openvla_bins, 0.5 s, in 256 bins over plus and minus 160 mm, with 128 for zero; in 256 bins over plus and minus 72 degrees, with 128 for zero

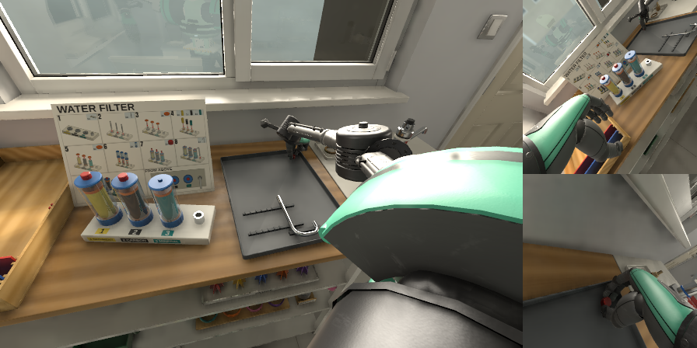R 131 -80 918, 1 71 71, 53 -60 60, 13, tips 15 33 124, 24 61 125, 6 62 124, -10 40 60, -21 40 54. L -452 113 263, -4 77 64, -16 62 -76, 50, tips 15 -14 124, 21 -79 125, 4 -79 125, -12 -80 122, -27 -82 109. Base. Head -45 37. Camera 540, 5 -77 -64

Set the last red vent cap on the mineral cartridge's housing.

118 114 107 128 124 125 0 128 128 128 128 128 128 128 128 128 128 129 127 128 129 126 128 128 128 128 128 128 133 128 128 128 128 128 128 128 128 128 128 128 128 128 128 128 128 128 128 128 128
